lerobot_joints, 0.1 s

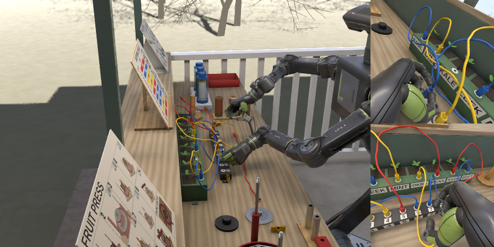R joints 69 65 -82 122 34 -67 113, 506 -248 153, 27 37 -89, 81 -59 0, 12, tips 17 28 106, 17 67 108, 6 44 74, -10 40 67, -21 39 59. L joints 51 -2 -83 69 -16 -88 167, 599 -48 66, 80 -31 -51, -37 -93 0, 2, tips 15 -35 106, 20 -59 107, 6 -46 61, -10 -44 54, -23 -42 50. Torso joints 402. Base. Camera 810 1456 886, -4 -92 -40, -100 5 -2
{"right_j1.pos": 68.8, "right_j2.pos": 65.2, "right_j3.pos": -81.5, "right_j4.pos": 121.9, "right_j5.pos": 34.1, "right_j6.pos": -67.1, "right_j7.pos": 112.9, "right_grip.pos": 13, "right_thumb_x.pos": 17.1, "right_thumb_y.pos": 27.8, "right_thumb_z.pos": 106.3, "right_index_x.pos": 17.3, "right_index_y.pos": 66.6, "right_index_z.pos": 107.5, "right_middle_x.pos": 6.5, "right_middle_y.pos": 43.6, "right_middle_z.pos": 74.3, "right_ring_x.pos": -10.0, "right_ring_y.pos": 39.9, "right_ring_z.pos": 66.6, "right_little_x.pos": -21.4, "right_little_y.pos": 39.1, "right_little_z.pos": 59.3, "left_j1.pos": 50.7, "left_j2.pos": -1.9, "left_j3.pos": -82.8, "left_j4.pos": 69.1, "left_j5.pos": -15.5, "left_j6.pos": -87.8, "left_j7.pos": 166.8, "left_grip.pos": 2, "left_thumb_x.pos": 15.2, "left_thumb_y.pos": -35.5, "left_thumb_z.pos": 105.7, "left_index_x.pos": 19.8, "left_index_y.pos": -58.8, "left_index_z.pos": 107.4, "left_middle_x.pos": 6.4, "left_middle_y.pos": -45.7, "left_middle_z.pos": 61.4, "left_ring_x.pos": -10.0, "left_ring_y.pos": -44.0, "left_ring_z.pos": 54.5, "left_little_x.pos": -22.7, "left_little_y.pos": -42.3, "left_little_z.pos": 50.1, "t1.pos": 401.7, "forward.pos": 0.0, "left.pos": 0.0, "turn_left.pos": 0.0}

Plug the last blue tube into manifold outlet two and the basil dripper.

{"right_j1.pos": 68.8, "right_j2.pos": 65.2, "right_j3.pos": -81.5, "right_j4.pos": 121.9, "right_j5.pos": 34.1, "right_j6.pos": -67.2, "right_j7.pos": 112.9, "right_grip.pos": 13, "right_thumb_x.pos": 17.2, "right_thumb_y.pos": 27.6, "right_thumb_z.pos": 105.8, "right_index_x.pos": 17.5, "right_index_y.pos": 66.7, "right_index_z.pos": 108.3, "right_middle_x.pos": 6.5, "right_middle_y.pos": 43.7, "right_middle_z.pos": 74.5, "right_ring_x.pos": -9.3, "right_ring_y.pos": 39.9, "right_ring_z.pos": 67.2, "right_little_x.pos": -20.8, "right_little_y.pos": 39.4, "right_little_z.pos": 59.1, "left_j1.pos": 50.7, "left_j2.pos": -1.6, "left_j3.pos": -82.7, "left_j4.pos": 69.5, "left_j5.pos": -15.5, "left_j6.pos": -87.9, "left_j7.pos": 166.7, "left_grip.pos": 0, "left_thumb_x.pos": 17.2, "left_thumb_y.pos": -43.0, "left_thumb_z.pos": 102.5, "left_index_x.pos": 20.8, "left_index_y.pos": -49.1, "left_index_z.pos": 100.7, "left_middle_x.pos": 6.5, "left_middle_y.pos": -45.6, "left_middle_z.pos": 62.5, "left_ring_x.pos": -10.0, "left_ring_y.pos": -43.9, "left_ring_z.pos": 55.6, "left_little_x.pos": -22.4, "left_little_y.pos": -42.3, "left_little_z.pos": 50.0, "t1.pos": 401.7, "forward.pos": 0.0, "left.pos": 0.0, "turn_left.pos": 0.0}
